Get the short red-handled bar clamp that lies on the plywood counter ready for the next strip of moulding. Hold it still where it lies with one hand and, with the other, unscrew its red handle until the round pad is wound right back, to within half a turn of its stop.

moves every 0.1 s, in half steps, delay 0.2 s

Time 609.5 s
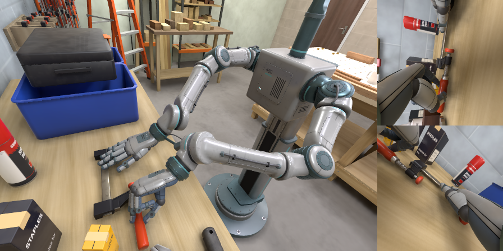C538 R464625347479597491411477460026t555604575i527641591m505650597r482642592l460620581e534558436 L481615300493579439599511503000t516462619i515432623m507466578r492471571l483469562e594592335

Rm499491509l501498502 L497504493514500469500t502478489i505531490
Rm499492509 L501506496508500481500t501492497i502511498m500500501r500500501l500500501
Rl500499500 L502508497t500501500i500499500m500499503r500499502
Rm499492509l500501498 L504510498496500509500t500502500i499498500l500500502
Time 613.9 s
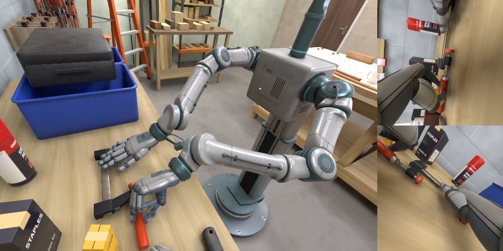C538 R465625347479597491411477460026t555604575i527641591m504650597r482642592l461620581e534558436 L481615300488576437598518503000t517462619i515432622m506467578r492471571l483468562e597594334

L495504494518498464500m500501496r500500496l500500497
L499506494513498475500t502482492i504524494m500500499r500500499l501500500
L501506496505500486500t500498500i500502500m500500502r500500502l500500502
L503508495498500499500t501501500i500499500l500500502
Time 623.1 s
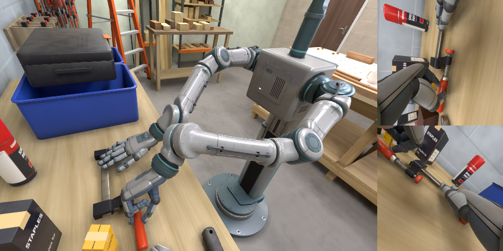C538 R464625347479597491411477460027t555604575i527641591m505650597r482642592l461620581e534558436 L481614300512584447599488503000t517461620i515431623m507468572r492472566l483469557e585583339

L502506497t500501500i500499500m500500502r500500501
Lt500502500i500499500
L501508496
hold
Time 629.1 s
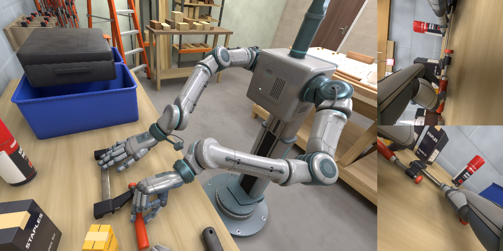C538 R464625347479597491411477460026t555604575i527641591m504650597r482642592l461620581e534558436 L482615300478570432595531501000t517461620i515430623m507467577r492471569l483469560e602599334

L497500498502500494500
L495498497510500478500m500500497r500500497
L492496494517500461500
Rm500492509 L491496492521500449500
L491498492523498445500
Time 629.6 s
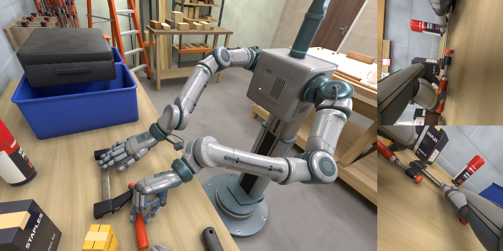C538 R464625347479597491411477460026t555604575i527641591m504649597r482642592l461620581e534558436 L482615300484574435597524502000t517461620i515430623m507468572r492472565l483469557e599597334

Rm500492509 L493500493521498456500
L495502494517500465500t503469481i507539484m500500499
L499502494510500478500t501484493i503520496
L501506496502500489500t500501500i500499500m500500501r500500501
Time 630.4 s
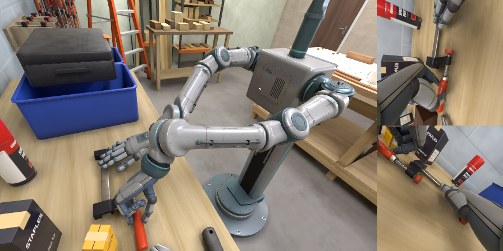C538 R464625347479597491411477460026t555604575i527641591m505650597r482642592l461620581e534558436 L481614300520585451598479502000t516462620i515427623m507468571r492472566l483469557e577575347

L505506503479500548500
L507506507477502555500i500502500
L504506508480502550500e566566485
L504506505486502534500t500491497i502515498m499497514r499497511l499499512e542558502
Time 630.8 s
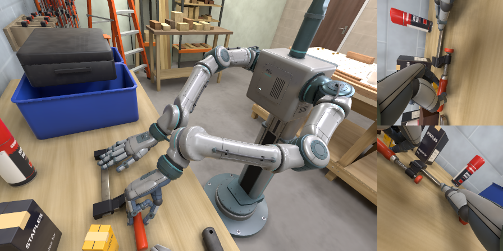C538 R464625347479597491411477460026t555604575i527641591m504650597r482642592l461620581e534558436 L481615300498580440600506504001t516463620i515426623m507468571r492472565l483469557e592589335

L501504503491502516500t502477489i504530492m500498510r499498507l500499510
L497502501497500505500t504468481i507542484m500499504r500499501l501500504
L498502499m500501496l501500496
L498502499505500489500t504468480i507540484l501500496
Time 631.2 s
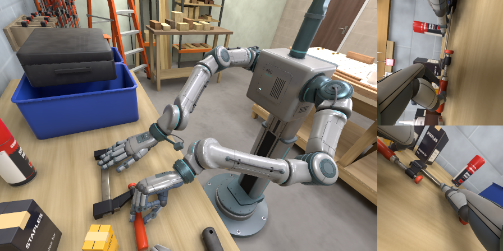C538 R464625347479597491411477460026t555604575i527641591m504650597r482642592l461620581e534558436 L482615300478570432595531501000t516460619i515429623m506466580r491470573l482469565e602600334

L495500497512500472500m500501496r500501496l501500496
L493498493518498456500m500501496r500501496l501500497
Rm500492509 L490500490523498445500m500501496r500501496l501500497
L491500492525500447500i507541483m500500496r500500496
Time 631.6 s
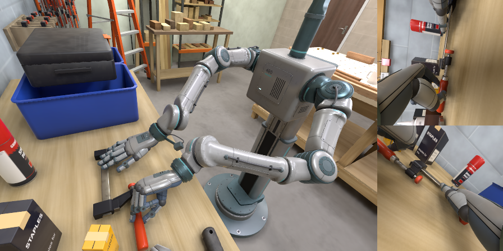C538 R464625347479597491411477460026t555604575i527641591m504650597r482642592l461620581e534558436 L482615300484574435597523502000t517459619i515430623m507467576r492471569l483469561e599596334

Rm500492509 L495502494520500458500
L497504493516500467500t503474485i506536487m500500498
L499506494509500480500t501488495i502516497m500500501r499500500
L501508496t500501500i500499500r500500501l500500501
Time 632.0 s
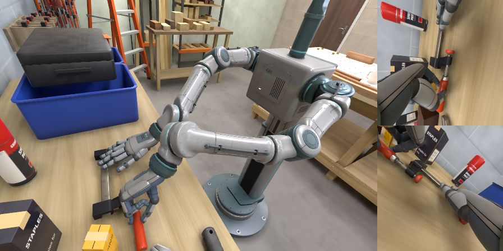C538 R464625347479597491411477460027t555604575i527641591m505650597r482642592l461620581e534558436 L481614300514584448599486503000t517459619i515430623m507468572r492472565l483469557e581580342

Rm499492508 L503510495497500505500t500502500i500498500
L505508496492500519500
L506508499489500526500
L506506502484500537500
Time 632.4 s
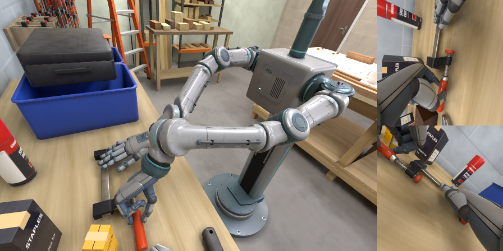C538 R464625347479597491411477460026t555604575i527641591m505650597r482642592l461620581e534558436 L481614300519585450598479502000t517460619i514427623m507468572r492472566l483469558e577575347

L507506505478500550500i501502500
L508506506477502555500t500502501i501500500m500500504r500500503l500500503
L505506506479502548500t499502501i501505500m499496514r499497511l499499512e567568488
Rm500492509 L501502506486502531500t500490497i502518498m500497510r499498508l500499509e537550503
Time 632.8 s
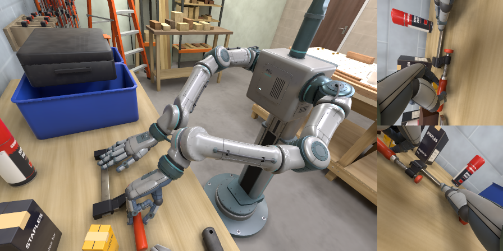C538 R464625347479597491411477460026t555604575i527641591m504650597r482642592l461620581e534558436 L481615300497580440600507504000t517462619i515426623m507468572r493472566l483469558e593589335

Lt502476488i504533491m500499503r499499501l500499503
L499502502499500504500t505468480i507541484m500502496r500501496l501500496
L500502500i507539484
Lt504467480i507540484m500501496r500501496l501500496
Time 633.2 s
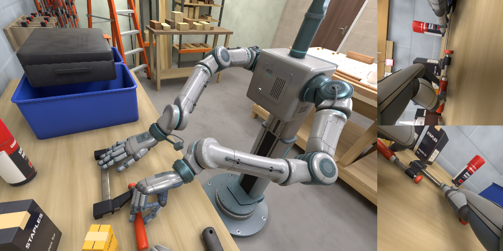C538 R464625347479597491411477460026t555604575i527641591m504650597r482642592l461620581e534558436 L482615300479571432595530501000t516461620i515430623m507465583r492470575l482468566e602599334

Lm500501496r500501496l501500496
Lm500501496r500501496
Lm500501496r500501496l501500497
Rm500493508 Lt504469480m500501496r500500496
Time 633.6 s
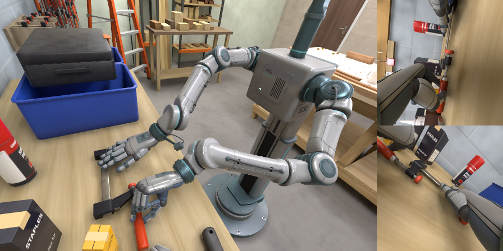C538 R464625347479597491411477460026t555604575i527641591m504650597r482642592l461620581e534558436 L482615300478570432595531502000t517460620i515430623m507467578r492471570l483469561e602599334

L497502498505500486500
Rm500493507 L493498495513500467500t504469481i507540484m500500497r500500497l500500499
Rm500492509 L490498493519500455500
Rm500492508 L490498490523500445500
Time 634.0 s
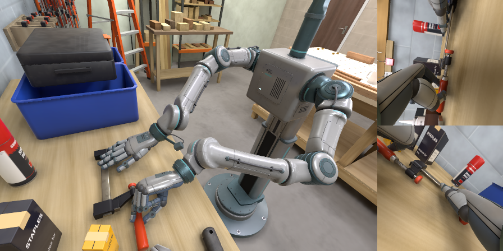C538 R465625347479597491411477460026t555604575i527641591m504650597r482642592l461620581e534558436 L482615300481572433596528502000t517459619i515430623m507468573r492472566l483469557e601598334

Rm500493507 L491500492524500448500t503470482i507539485m500500498r500499498
L495502494518498459500
L496504495513498470500t501477488i505530491m500500499
L501506496507500483500t501492497i502511499m500500501r500501500
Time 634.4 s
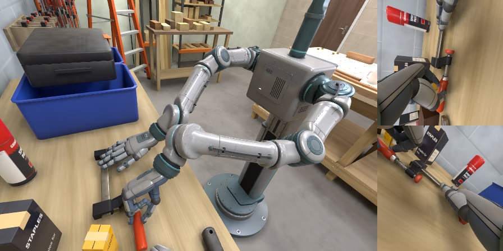C538 R464625347479597491411477460027t555604575i527641591m505650597r482642592l461620581e534558436 L481614300509584446600491503000t517459619i515430623m507468571r492472564l483469557e584582340

Rm499492508 Lt500501500i500499500r500501501
Rm499492509 L503508495496500509500t500503500i500498500
L504508498491500520500
Rm499491509 L506506499487500530500
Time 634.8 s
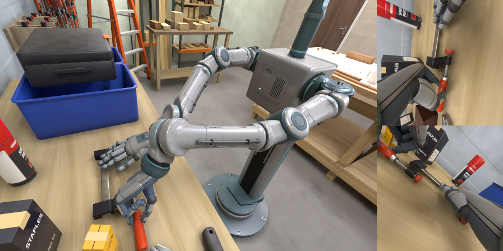C538 R464625347479597491411477460026t555604575i527641591m505650597r482642592l461620581e534558436 L481614300521585451597477502000t517459620i514427623m507468570r493472564l483469557e575573349

Rm499492509 L506506502482500541500t501500500
L507506505478500553500i500502500
L505506506478502553500i500503500
L504504508481502545500t498502501i501507499m499496516r499497513l499499514e561566493
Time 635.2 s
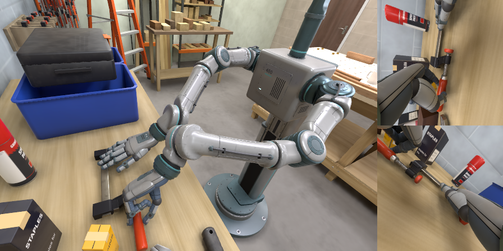C538 R464625347479597491411477460026t555604575i527641591m504650597r482642592l461620581e534558436 L481615300503582443600499504001t517462620i514425623m507468571r493472565l483469557e589586337

Rm500493508 L501502506488502528500t500487495i504524496m500497513r499497510l500499512e533548506
Lt502473486i506538488m500498506r499498503l500500506
Rm500493507 Lt504468480i507542483m500501496r500501496l501500496
Rm500494507 L498504499501500498500r500501496l501501496
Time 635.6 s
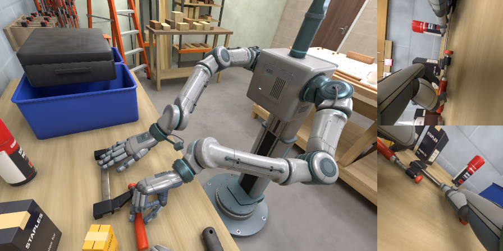C538 R464625347479597491411477460026t555604575i527641591m504650597r482642592l461620581e534558436 L482615300479571433595530501000t516462620i515429623m506466582r492470574l482469566e602599334

L497502498507500483500t504468480m500501496r500501496l501500496
Rm500493507 L493498495514500466500i507541483m500501496r500501496l501500496
Rm500492508 L491498492520498453500m500501496r500501496
Rm500493507 L491500489523498445500m500501496r500501496l501500497
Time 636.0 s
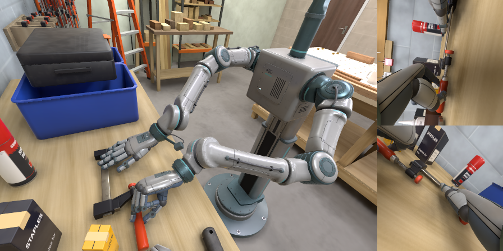C538 R465625347479597491411477460027t555604575i527641591m504650597r482642592l461620581e534558436 L482615300482573434597526502000t517460619i515431623m507467578r492471571l483469562e600597334

Rm500492507 L492500490522500450500t503469481m500501496r500500496l500500498
L496502492517500461500
Rm499491509 L499504494512498472500t502479489i505528492
Rm499495506l500499501 L501506496506498485500t500495498i501507499m500500501r500500501l500500501
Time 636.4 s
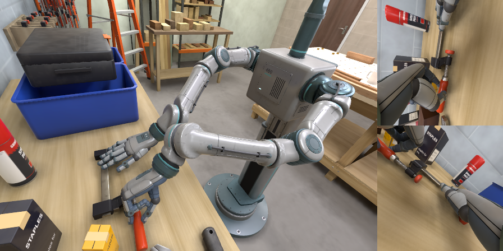C538 R464625347479597491411477460027t555604575i527641591m505650596r482642592l461620581e534558436 L480614300510584446599490503000t517460619i515431623m507468573r492472567l483469558e584582340

L502508494501500498500t500502500i499499500m500499502r500500502
Rm499494507l499500500 L503508495495500511500t500502500i499499500
Rm499493508l500500501 L507508497490500522500
L506508499487500530500t500501500
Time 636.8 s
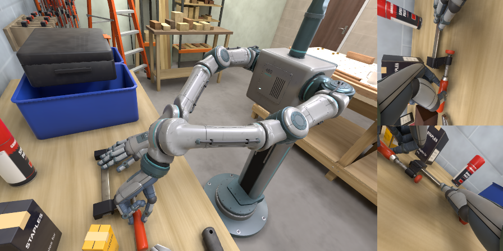C538 R464625347479597491411477460027t555604575i527641591m505650596r482642592l461620581e534558436 L481614300520585451597478502000t517461620i515428623m507468573r492472567l483469558e576574348

Rm500491510l501500500 L506506502482500544500
R502508501m500491510l500501499 L505506506477502555500
Rl500501498 L507506507476502552500
L505504506482502544500t498499500i501511499m499497512r499497510l499499512e555564494
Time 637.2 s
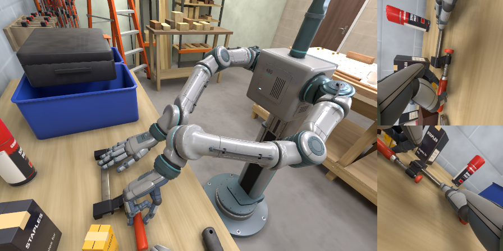C538 R464625347479597491411477460027t555604575i527641591m504650596r482642592l460620582e534558436 L481615300502582443600500504001t517463620i515426623m507467574r492472567l483469558e590587336

L499502504490502525500t501484494i504528494m500498509r499498507l500499509e528544505
Rm500492509 L499502502t503471484i507541485m500499503r500499501l501499504
Lt504468481i507542483m500501496r500501496l502500496
Lt504467480i508542482
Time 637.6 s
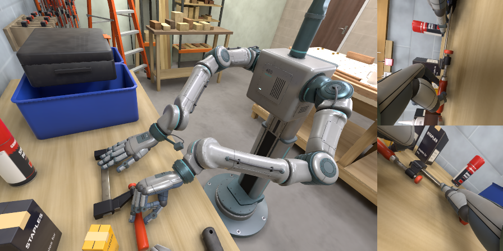C538 R464625347479597491411477460026t555604575i527641591m504649597r482642592l460621580e534558436 L482615300479571433595530501000t517462620i515429623m506466582r492470575l482469566e602599334

Lm500501496r500501496l501500496
Lm500501496r500501496l500501496
Lm500501496r500501496
Lt503469481i507541483m500501496r500501496l500500497
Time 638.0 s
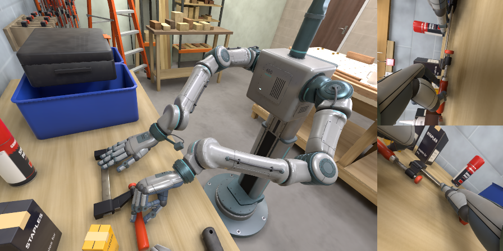C538 R464625347479597491411477460026t555604575i527641591m504649598r482642592l460621580e534558436 L482615300478570432595531502000t517461620i515431623m507466578r492471571l484469562e602599334

L498502499502500497500t503470482i507540484m500501496r500500496
L495500497508500481500i507539485m500501496
L492498494515500464500t503471483m500500497r500500497
Rm500492508 L490498493521500452500t502472484i507538486r500500497
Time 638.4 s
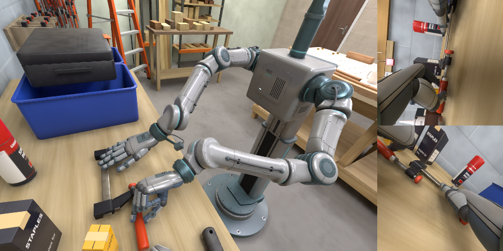C538 R464625347479597491411477460026t555604575i527641591m504649598r482642592l460621580e534558436 L482615300479571433595530502000t517461619i515431623m507467573r492472567l483469558e601599334

L491498492523500445500t502473484i507537486
L493500493521500452500t501474485i506536487
Rm500493507 L495502494516500463500t501475486i506535487
L499504494511498474500t500486493i503520495r500500499
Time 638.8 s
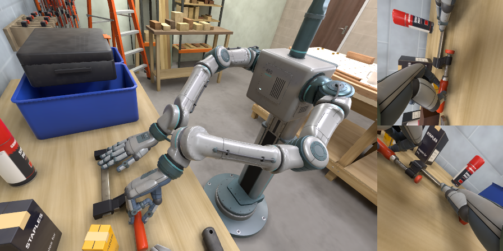C538 R464625347479597491411477460026t555604575i527641591m504649597r482642592l460621580e534558436 L481614300505583444600496503000t518460619i515431623m507468570r492472565l483469557e587585338

L501506496t500499500i500502500r499500500
L501508496499500502500t500502500i500498500r500500501
Rm499492508 L502508497494500515500t500503500i500498500r500500499
L504508498489500524500r500500499
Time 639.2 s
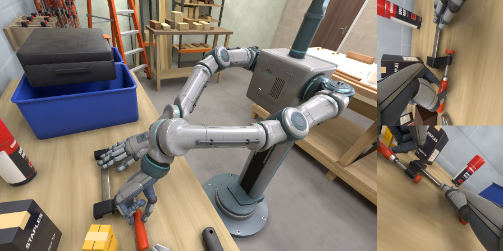C538 R464625347479597491411477460026t555604575i527641591m505650597r482642592l460621580e534558436 L481614300522585452597477502000t518461619i515429623m507468570r492472565l483469557e575573349

L506506499484500533500r500500499
Rm500493508 L505506503480502547500
L505506506478502553500i500501499
L507506507478502550500
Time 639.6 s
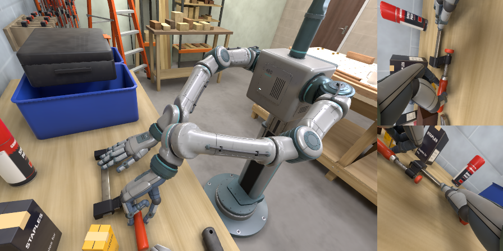C538 R464625347479597491411477460026t555604575i527641591m504649597r482642592l460621580e534558436 L481615300508583445600493504002t518464619i515427623m507468570r492472565l483469557e586584338

Rm500492508 L504502505483502539500t498504501i501509499m499496516r499497513l499499514e549560500
L501502503490502522500t499488496i503526495m500497514r499498510l500499511
Lt502474487i507540487m500499507r499499504l500499506
Rm500493508 Lt504467481i508544481m500501496r500501496l501500497
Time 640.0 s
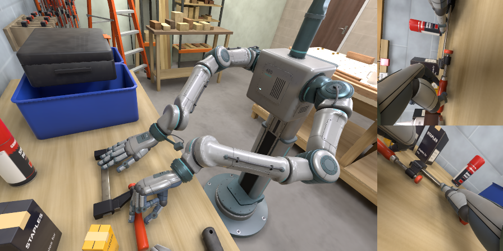C538 R465625347479597491411477460026t555604575i527641591m504650597r482642592l460621580e534558436 L482615300480572433596528502002t517464620i515427623m507467573r492471568l483469560e601598333

L498502499505500493500i508542482m500502496
L496502495511498476500i508541482m500501496r500501496l502500496
L493500493516498460500m500501496r500501496l501500496
L491500492521500449500t503471483i508541483m500501496r500501496l501500496
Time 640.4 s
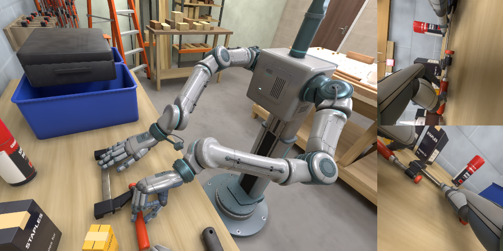C538 R465625347479597491411477460026t555604575i527641591m504650597r482642592l460621580e534558436 L482615300479571433596529502000t517462619i515433623m507466579r492471572l483469564e601598334

L492500490525500447500t502473484i507539484m500501496r500501496l500500497
L494502491522498454500t502474485i507538485m500501496r500500496l500500497
L496504492515500464500t501477488i506535487r500500497
L499504494509500477500t501488495i503518496m500500499r500500499l501500500
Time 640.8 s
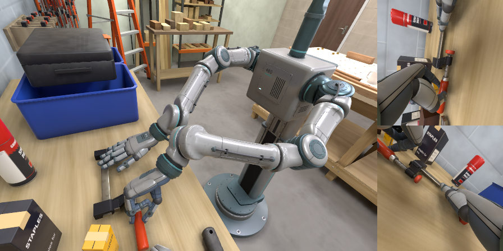C538 R464625347479597491411477460026t555604575i527641591m505650597r482642592l460621580e534558436 L481614300506583445600495503000t517462619i515432623m507467575r492472568l483469559e586584339

L502506494t500500499i500499500m500500502r500500502l500500502
L502508494502500497500t500502500i500498500
L502508494501500498500t500503500i500498500
hold
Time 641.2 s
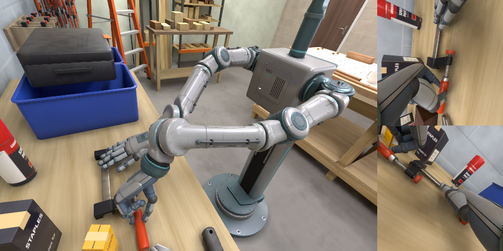C538 R464625347479597491411477460026t555604575i527641591m505650597r482642592l460621580e534558436 L481614300521585451597477502000t518462619i515431623m507468573r492472566l483469558e575573349

hold
L498502499499500502500
L500502500495500511500
L502504501491500520500
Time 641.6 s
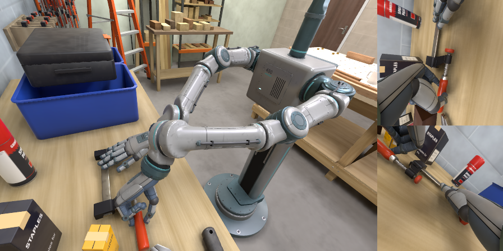C538 R464625347479597491411477460026t555604575i527641591m504650597r482642592l460621580e534558436 L481615300521585452597476502002t518465619i515428623m507468575r492472568l483469559e575573349

L504504501488500528500
L505504503482500541500
L505506506476502552500
L507506507479502551500
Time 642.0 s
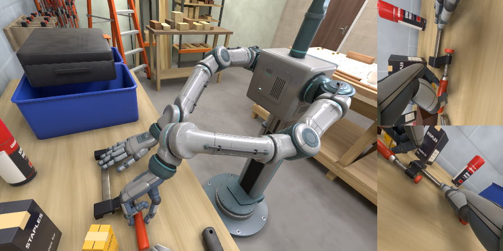C538 R464625347479597491411477460026t555604575i527641591m504650597r482642592l460621580e534558436 L481615300510584446599490503002t518465619i515428623m507468575r492472568l483469559e585582340

L505504506482502544500t497502503m499496512r499497510l499499512e556564493
L499504504489502526500t498498501i501510499m499496511r499497509l500499511e530548506
L497504501495500511500t500484494i503524494m500498506r500498504l500499506
Lt504471484i506538487m500501496r500501496l501500497
